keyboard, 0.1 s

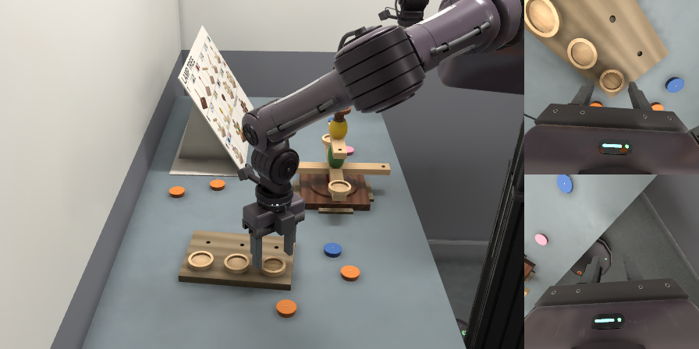R 407 592 1570, 0 100 0, 66 0 75, 43. L 25 709 887, 0 100 0, 83 0 55, 63. Base. Camera 764, 0 51 86, 100 -1 0

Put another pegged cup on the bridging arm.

L> f7
